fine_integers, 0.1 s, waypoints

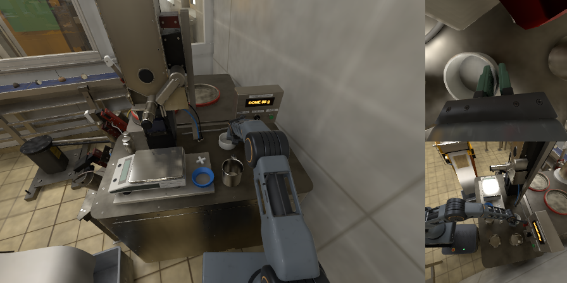R 726 39 37, 45 -8 -89, -21 -98 -1, 14. Base. Camera 22 167 701, 72 0 -69, 0 -100 0
72637,3911,3720,30017,-3259,7235,1392,0,0,0

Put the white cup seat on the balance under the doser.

72570,3965,3823,30015,-3222,7239,44,4,0,-6
